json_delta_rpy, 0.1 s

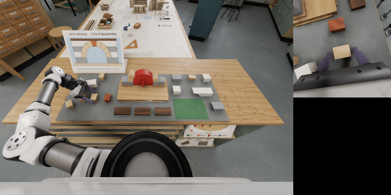R 661 350 45, 0 -50 -87, -100 1 0, 68. Base. Head 0 55. Camera 242 0 631, 57 0 -82, 0 -100 0

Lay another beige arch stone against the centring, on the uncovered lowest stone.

{"arm": {"position": {"x": 0.2, "y": -1.3, "z": -3.9}}}
